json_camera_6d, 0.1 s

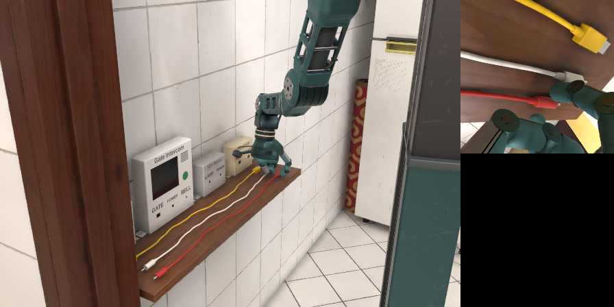R 140 66 1469, 27 68 68, 49 -71 51, 35, tips 0 30 106, 20 12 153, -21 12 153. Base. Camera 611, -1 -93 -36
{"arm": {"position": [0.140, 0.066, 1.469], "rotation": [-0.829, -0.192, 0.526, 0.488, -0.709, 0.510], "gripper": 0.035, "thumb": [0.000, 0.030, 0.106], "index": [0.020, 0.012, 0.153], "middle": [-0.021, 0.012, 0.153]}, "base": [0.000, 0.000, 0.000]}

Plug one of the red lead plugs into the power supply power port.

{"arm": {"position": [0.140, 0.072, 1.472], "rotation": [-0.829, -0.194, 0.524, 0.488, -0.708, 0.510], "gripper": 0.035, "thumb": [0.000, 0.030, 0.106], "index": [0.020, 0.012, 0.153], "middle": [-0.021, 0.012, 0.153]}, "base": [0.000, 0.000, 0.000]}
